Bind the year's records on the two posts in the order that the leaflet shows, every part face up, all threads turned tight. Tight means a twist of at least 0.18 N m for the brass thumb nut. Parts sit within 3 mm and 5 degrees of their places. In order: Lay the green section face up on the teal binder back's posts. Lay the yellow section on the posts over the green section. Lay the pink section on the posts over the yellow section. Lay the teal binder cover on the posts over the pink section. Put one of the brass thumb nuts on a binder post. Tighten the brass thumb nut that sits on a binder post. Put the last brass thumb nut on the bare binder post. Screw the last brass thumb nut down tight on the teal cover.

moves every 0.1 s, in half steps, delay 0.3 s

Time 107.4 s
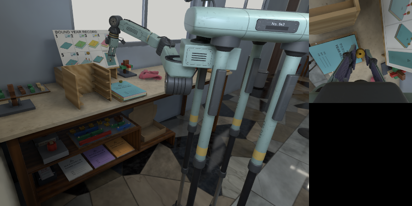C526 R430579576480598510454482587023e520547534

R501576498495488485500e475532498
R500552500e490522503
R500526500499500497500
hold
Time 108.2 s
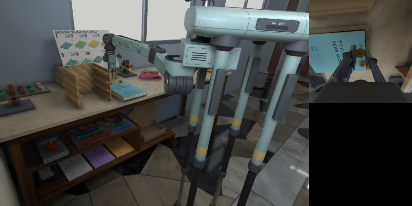C526 R430606576500600500440500580023e509559534

R499530504
R501544503
R499546502
R500536500
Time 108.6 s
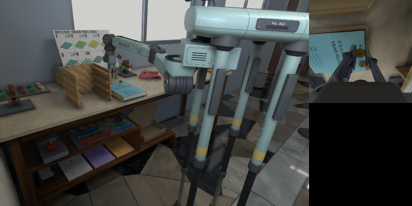C526 R430608577500600500440500580023e509559534

R500524500
R500516500
R500510500500506500500
R500506500500544500500e504496501
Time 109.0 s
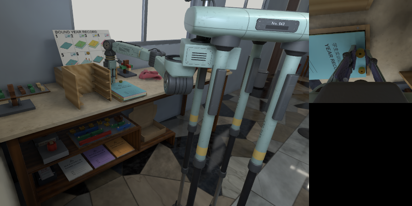C526 R430616577500600500440500580023e509564534

R502502501500584500500
R502500501500604500500
R502500501500610500500e502500501
R502500501500610500500
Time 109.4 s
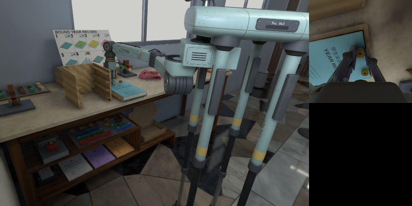C526 R430618577500600500457500590023e509565534

R502500501500610500500e504496500
R502500501500608500500
R502500501500608500500
R502502501500610500500e499500502
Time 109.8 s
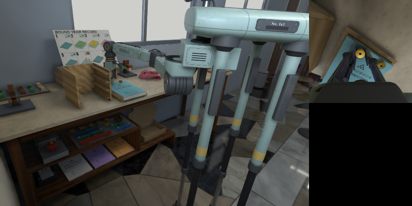C526 R430618577500600500534500594023e510565534

R502502501500610500500
R502502501500610500500e502494501
R502502501500608500500
R502502501500610500500
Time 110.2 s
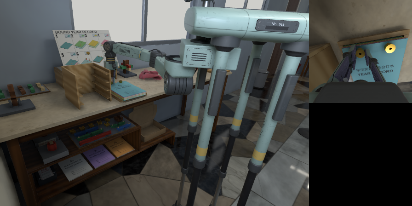C526 R430618577500600500590500543023e510565535

R502502501500610500500e502500501
R502502501500610500500
R502502501500608500500
R500502500498612499500e501500498
